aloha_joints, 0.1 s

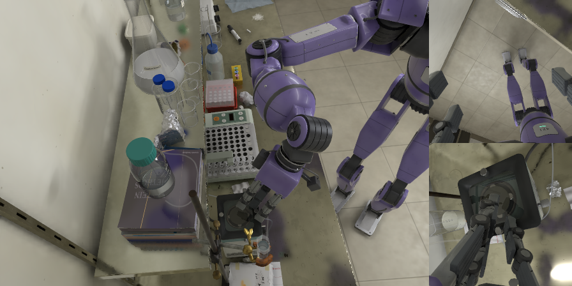R joints 97 59 -51 96 -123 97 -51, 721 -178 1070, 47 -19 -86, -87 -27 -42, 16. L joints 155 72 -90 101 129 -102 64, 476 111 1303, 0 0 -100, 0 -100 0, 128. Torso joints 436. Camera 961 14 1787, -36 -45 -82, -67 74 -11
[2.706, 1.253, -1.574, 1.758, 2.244, -1.786, 1.109, 1.00, 1.684, 1.027, -0.893, 1.679, -2.155, 1.687, -0.897, 0.13, 0.436]

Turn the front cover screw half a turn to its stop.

[2.705, 1.252, -1.574, 1.757, 2.243, -1.787, 1.109, 1.00, 1.648, 1.104, -0.876, 1.718, -2.090, 1.534, -1.193, 0.13, 0.436]
